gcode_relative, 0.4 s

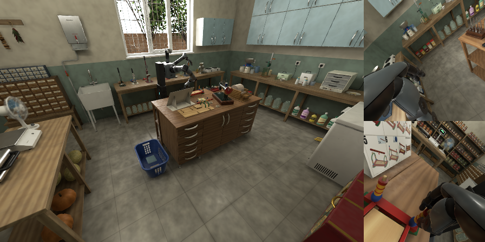R 212 -371 118, -8 1 -100, -100 2 8, 15, tips 17 32 123, 25 64 125, 6 64 125, -14 43 57. L 618 173 410, 0 0 -100, -100 0 0, 96, tips 17 13 122, 29 -106 123, 6 -107 125, -18 -107 121. Base. Camera -999 -2328 895, 41 74 -53, 87 -50 -2

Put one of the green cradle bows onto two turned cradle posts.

T1 G91 G1 X-11.4 Y-39.3 Z41.2 A0.0 B0.0 C0.0 S31.5
T1 M100 (thumb) -0.1 -3.7 0.0
T1 M100 (index) 0.2 1.4 0.0
T1 M100 (middle) 0.0 3.4 -0.6
T1 M100 (ring) 0.2 -2.3 6.0
